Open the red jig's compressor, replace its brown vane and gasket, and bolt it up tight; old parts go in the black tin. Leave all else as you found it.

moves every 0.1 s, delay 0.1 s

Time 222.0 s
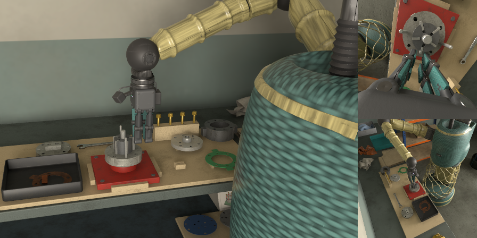C523 R476634529500600500472500596016e580538578

R517471516
R528478527500500500519
R537490537
R541498541500500500517
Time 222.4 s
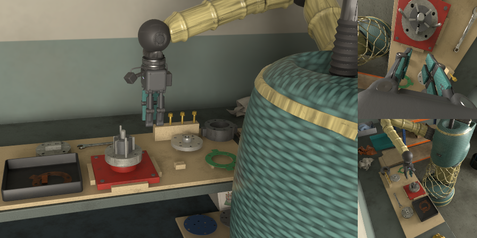C523 R485623538500600500472500596039e593535578

R542500542e555518505
R542500542501500499517e553519503
R542500542
R542500542500500499517
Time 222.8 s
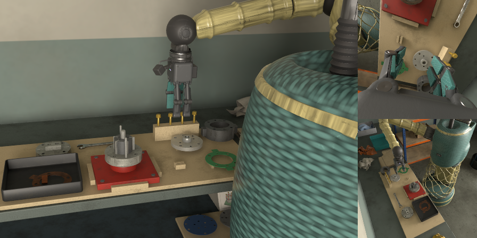C523 R503623558499600500471500596067e617542581

R542501541
R542502542501500499520
R541506542
R539513540501500499520e537527494
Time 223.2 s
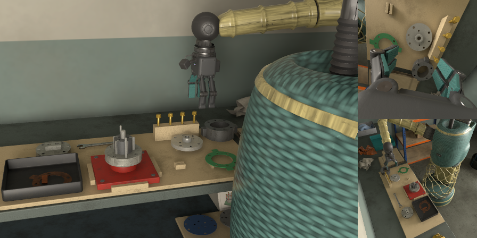C523 R521624577500600499471500596098e640551579

R537523538e533528494
R531533531
R521541521
R511540512
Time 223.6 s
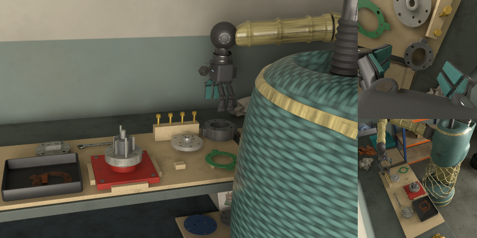C523 R536636592500600499471501596112e654562577

R504532505
R502520501
R500508500
hold
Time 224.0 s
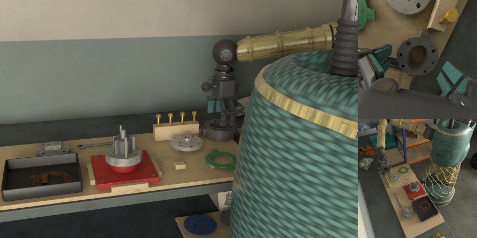C523 R538648595501600500471500596112e656567577

hold
hold
hold
R500506500
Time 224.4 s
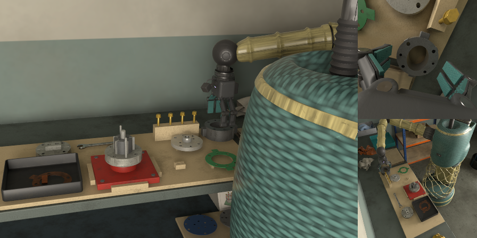C523 R538648595501600500471500596112e655567577

R501513500
R501519500
R500520500
R499516499
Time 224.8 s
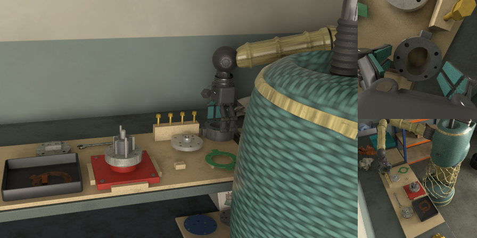C523 R539654595501600500471500596112e655568578

R499511499
R500506500
R500502500
hold
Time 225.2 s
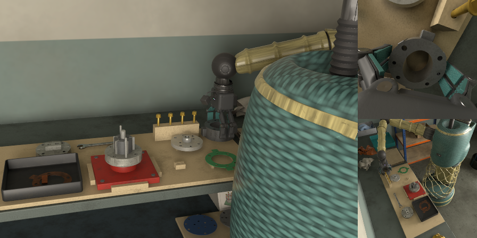C523 R538659595501600500471500596112e654569578

R500499499500500501460
R500499499500500500460
R500499499500501500460
R499500500500500500490
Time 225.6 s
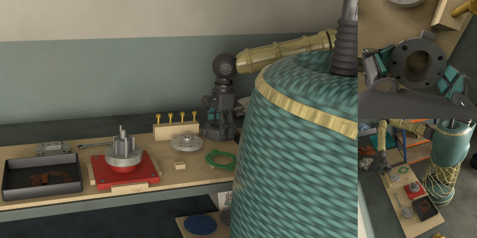C523 R539659595500600500471500596103e654569578

R499500500500500500490
R499500500500500500490
hold
hold
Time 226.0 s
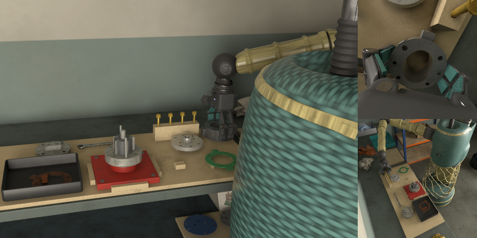C523 R538659595500600500472500596103e654569578

hold
hold
R500493499
R500486499
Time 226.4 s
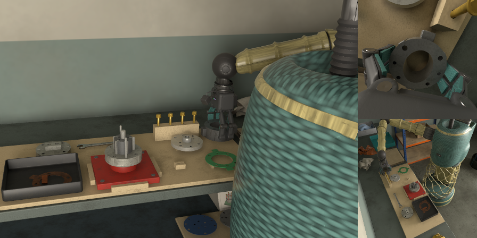C523 R538659595500600500472500596103e654569578

R500474499
R499462499
R499452499e504492496
R498446498
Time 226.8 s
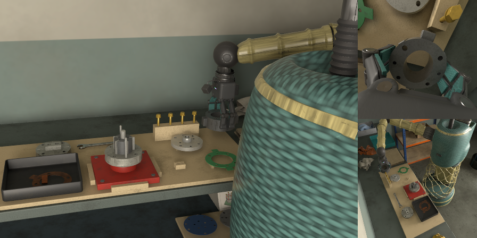C523 R538646595500600500472500596103e656567577

R490446490
R480451479
R468464468
R460477460
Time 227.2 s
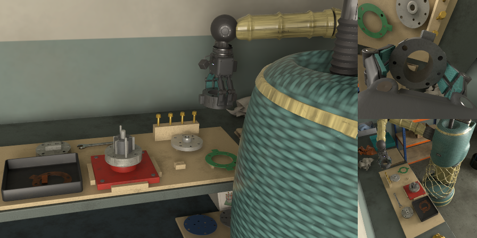C523 R533626589500600500472500596103e654560576

R458488457
R457494456499500500500e456480509
R458497456
R457498456
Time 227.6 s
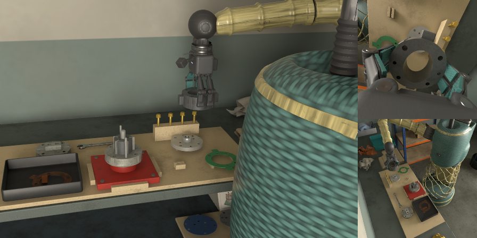C523 R515622570501600500472500596103e637549579

R457497455
R456497455
R457497456
R458498457e446487498
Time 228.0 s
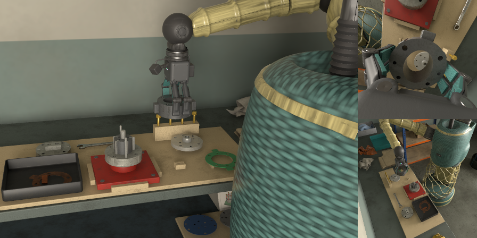C523 R497622550501600500472500596103e614539580

R460498459
R464499464
R473501472
R482504481
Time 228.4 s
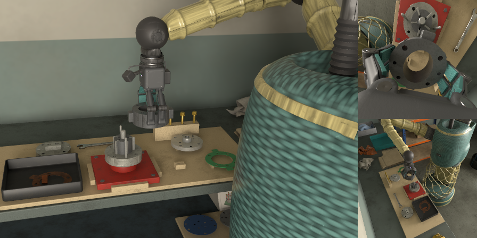C523 R481622533501600500472500596103e591534577

R491503491
hold
hold
hold
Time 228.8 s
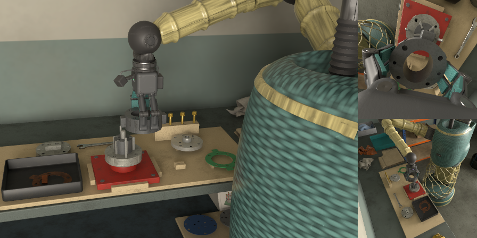C523 R478624530500600500472500596103e584533576

R491498497
R482498494
R475498493
R474498493
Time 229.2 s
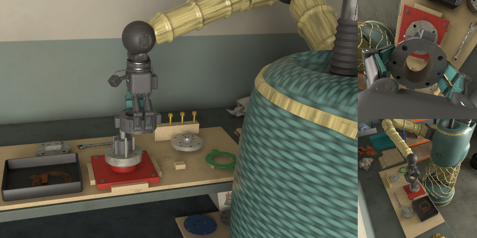C523 R472624528501600500472500596103e580533575

R479500494
R485502496
R493501497
hold
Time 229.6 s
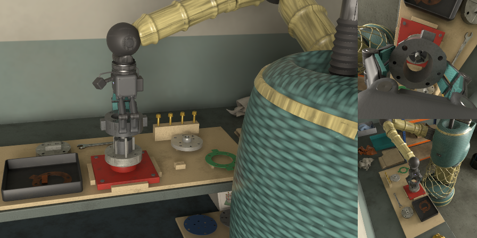C523 R464625526501600500472500596103e571533573

hold
hold
hold
R500500500
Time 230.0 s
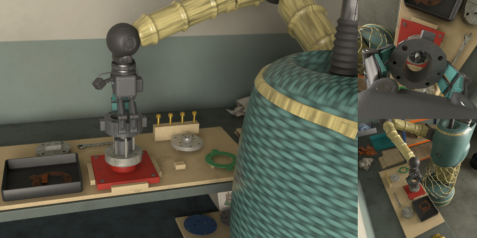C523 R464625525500600500472500596103e570533573

R500502500
R500503500
R500503499
R500503499
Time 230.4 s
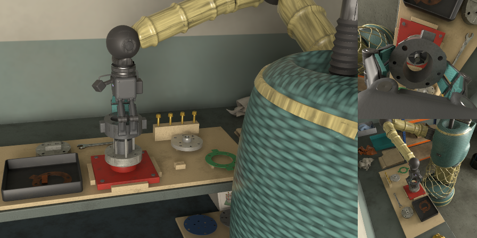C523 R464627526500600500472500596103e570533573

R500505499
R500506500499500500500
R500504500
R500503499
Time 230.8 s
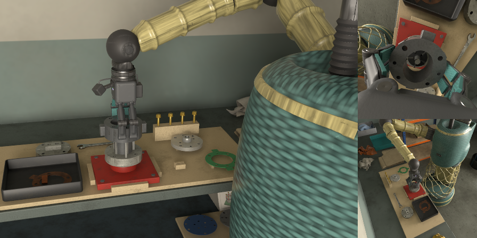C523 R464630526500600499472501596103e569534573

R500503499
R500503500
R501503500
R501503499
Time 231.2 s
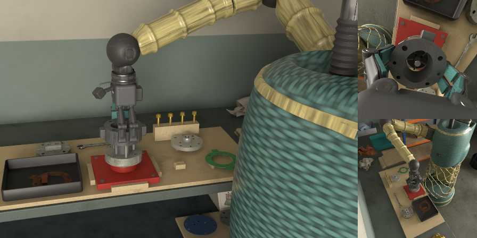C523 R464632526500600499472500596103e569535574

R500503499
R500503500
R500503500
R500503500
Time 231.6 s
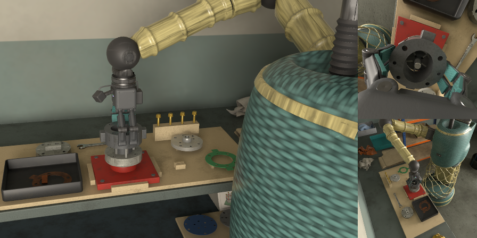C523 R464634526500600500472500596103e568536574

R500504500
R500504500
R500503500
R500503500
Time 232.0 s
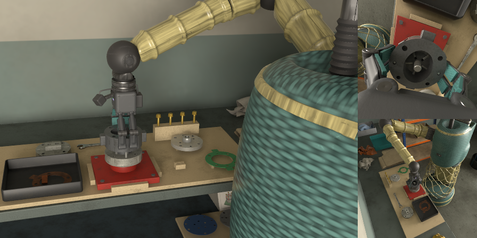C523 R464637526500600500472500596103e567537574

R500504500
R500504500
R500503500
R500502500
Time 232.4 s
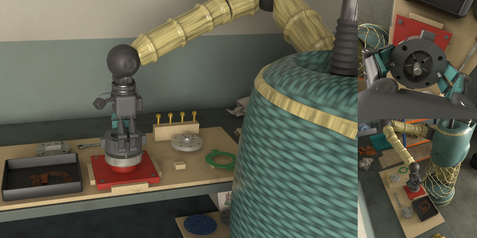C523 R464639526500600500472500596103e567538574

R500503500
R500504500
R500503500
R500501500
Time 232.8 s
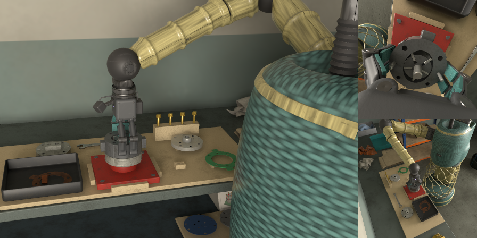C523 R464641526500600500472500596103e566539575

hold
hold
R500499500
R500500499499500500510
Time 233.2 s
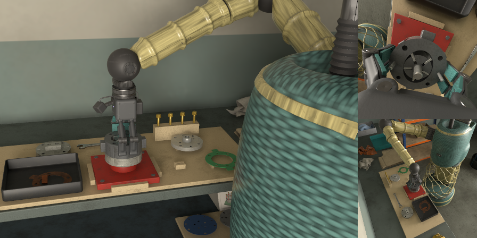C523 R464641526499600500472500596103e566539575

hold
hold
hold
R500498500
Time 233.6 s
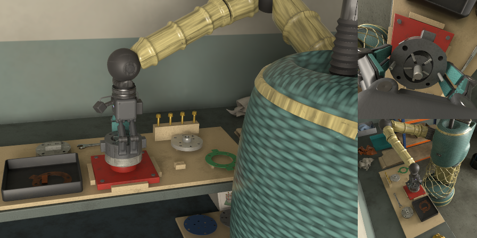C523 R464641525499600500472500596112e566539575

R501492500
R501484499
R500476499e506492498
R501470502500500500491e510490498
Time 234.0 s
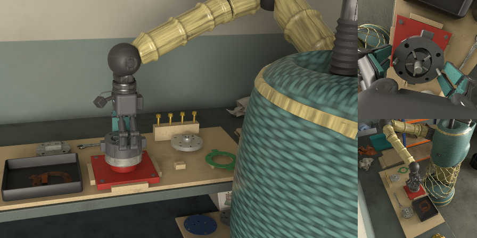C523 R464636525499600499472500596112e567538574

R513469512e524490501
R526471523500500499477e539493505
R536481533
R540493538500499500481
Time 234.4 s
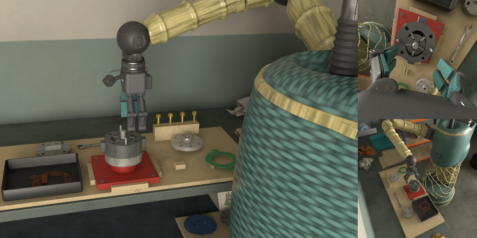C523 R472624533500600499472500596087e578534575

R542500539
R543502539500500499480
R543503539
R542508539501500499480
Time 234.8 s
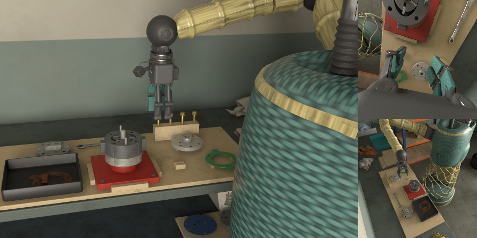C523 R490623551499600499471501596057e602538580

R539518537e544523504
R535527533
R526536525500500499500
R517539516
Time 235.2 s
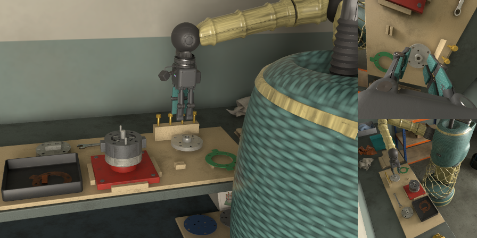C523 R506632567500600499471501596042e622547582

R508534508
R503526502
R501513500
hold
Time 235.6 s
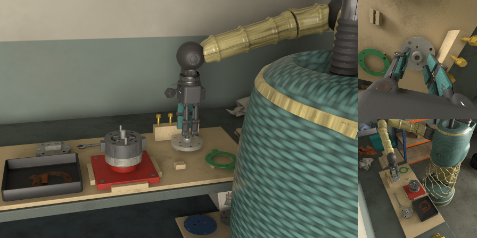C523 R509646570500600499471501596042e625554584

R500500499
hold
hold
hold
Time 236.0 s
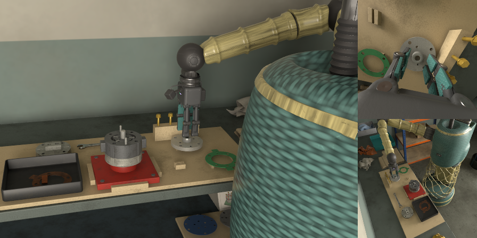C523 R509646570500600499471501596042e625554584

R500507500
R501514501501501500500
R501515501
R501512500
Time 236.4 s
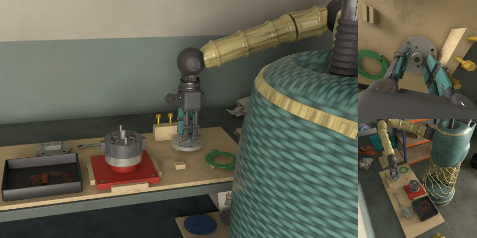C523 R510651570500600500472500596042e624555584

R500506499
hold
hold
R500500499500500500460
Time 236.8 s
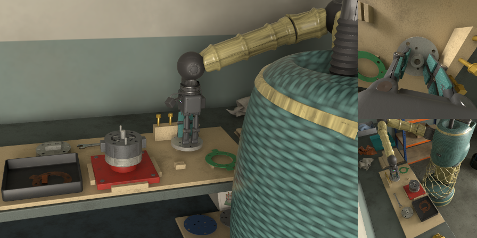C523 R510653570500600500472500596042e624556584

R500500499500500500460
R500500500500500500460
R500500500500500500472
hold
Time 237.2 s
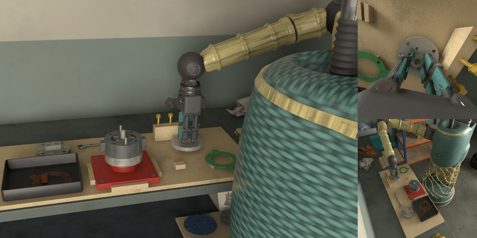C523 R510653570500600500472500596028e624556584

hold
hold
hold
R499496500
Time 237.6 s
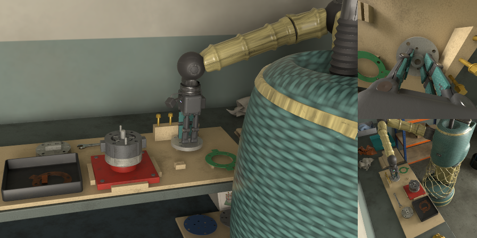C523 R510653570500600500472500596028e624556584

R499492500
R500488499
R500483499
R498470498e505493497
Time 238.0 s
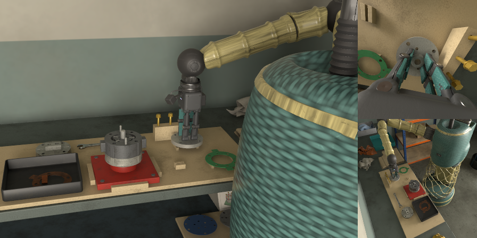C523 R510650570500600500472500596028e624555584

R496457495
R490449487
R482447478
R472456467
